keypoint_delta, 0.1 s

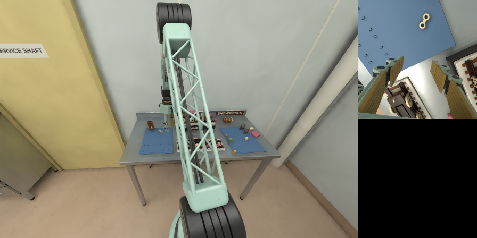R -83 669 848, 2 100 -2, 52 1 85, 73. Base. Camera 1691, 0 57 82, 100 0 0

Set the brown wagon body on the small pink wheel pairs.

R458500529485502511507500496 B500500500
